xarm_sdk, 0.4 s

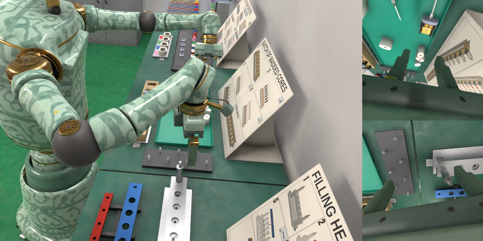R 508 -355 148, 0 0 -100, 0 -100 0, 110. L 631 121 110, -7 -53 -84, 99 -14 0, 46. Base. Camera 411 -941 678, 10 79 -60, 100 -8 5
right.set_servo_cartesian([507.9, -355.3, 148.1, 180.0, 0.0, 0.0])
right.set_gripper_position(850)
left.set_servo_cartesian([630.8, 121.3, 109.7, 179.9, 32.4, 82.0])
left.set_gripper_position(358)
base.move(0.0, 0.0, 0.0)

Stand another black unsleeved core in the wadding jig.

right.set_servo_cartesian([508.0, -355.1, 148.1, 180.0, 0.0, 0.0])
left.set_servo_cartesian([632.2, 123.5, 74.8, 179.9, 32.4, 82.0])
